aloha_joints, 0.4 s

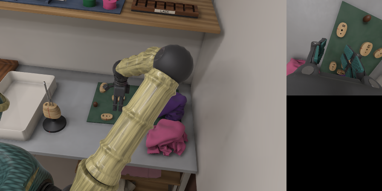R joints 142 27 23 109 -43 -49 -64, 706 -213 142, -1 7 -100, 99 16 0, 56. Torso joints 562. Base. Camera -204 -416 1058, 74 6 -67, 15 -99 8
[2.474, 0.471, 0.399, 1.899, -0.743, -0.852, -1.122, 0.50, 0.562, 0.000, 0.000, 0.000]

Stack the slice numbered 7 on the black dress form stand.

[2.393, 0.538, 0.332, 1.777, -0.847, -0.880, -1.295, 0.50, 0.562, 0.000, 0.000, 0.000]
